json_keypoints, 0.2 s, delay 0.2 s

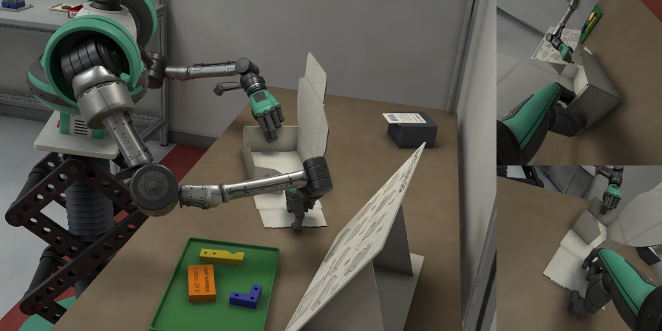R 485 -237 0, -2 10 -99, -7 99 10, 31, tips 17 15 107, 16 79 107, 6 44 74, -10 40 66, -21 39 59. L 460 142 45, 36 -19 -91, -8 97 -23, 7, tips 14 -34 124, 21 -55 122, 5 -57 122, -10 -42 65, -21 -39 60. Base. Camera 294 -1463 748, 6 90 -44, 100 -5 4
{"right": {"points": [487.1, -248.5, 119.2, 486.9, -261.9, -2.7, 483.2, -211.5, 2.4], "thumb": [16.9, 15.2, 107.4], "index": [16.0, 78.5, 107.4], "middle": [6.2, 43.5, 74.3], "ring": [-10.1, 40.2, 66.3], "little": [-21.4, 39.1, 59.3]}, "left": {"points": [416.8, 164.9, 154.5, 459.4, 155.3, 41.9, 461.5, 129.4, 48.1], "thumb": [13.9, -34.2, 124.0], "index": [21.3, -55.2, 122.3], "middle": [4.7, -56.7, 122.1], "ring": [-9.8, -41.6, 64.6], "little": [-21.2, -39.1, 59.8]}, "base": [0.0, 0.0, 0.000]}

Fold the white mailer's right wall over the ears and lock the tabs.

{"right": {"points": [488.4, -242.0, 117.6, 489.9, -254.3, -4.3, 486.2, -205.4, 0.7], "thumb": [14.2, 17.0, 106.5], "index": [16.0, 78.6, 107.4], "middle": [6.6, 43.5, 73.9], "ring": [-10.2, 40.4, 66.1], "little": [-20.5, 39.1, 59.0]}, "left": {"points": [418.9, 164.2, 139.5, 458.8, 151.4, 26.5, 460.4, 132.0, 31.1], "thumb": [16.1, -43.2, 121.7], "index": [21.7, -54.2, 121.8], "middle": [4.7, -54.6, 120.8], "ring": [-9.8, -39.9, 66.2], "little": [-20.6, -39.2, 59.1]}, "base": [-0.1, 0.0, 0.000]}
